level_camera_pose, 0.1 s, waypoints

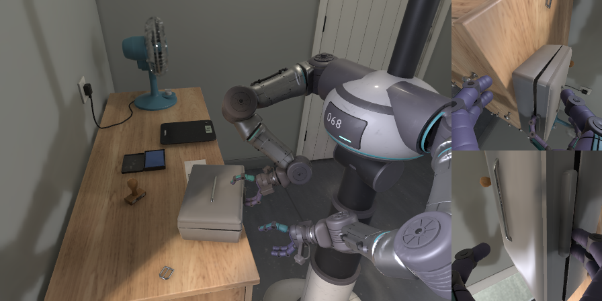R 37 549 626, -87 49 7, 49 87 -4, 67, tips 0 -37 91, 8 41 92, -8 41 92. L 102 560 473, -80 51 30, -48 -86 18, 59, tips 0 36 96, 8 -35 97, -8 -35 97. Camera 642, 0 55 83, 100 0 0
R509637407413549507549587496067t500500500i500500500m500500500 L525640368420551530452414518059t500500500i500500500m500500500

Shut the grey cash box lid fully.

R512639407414551507551586496076t500495505i500504505m500504505 L525640368419551529451414517060
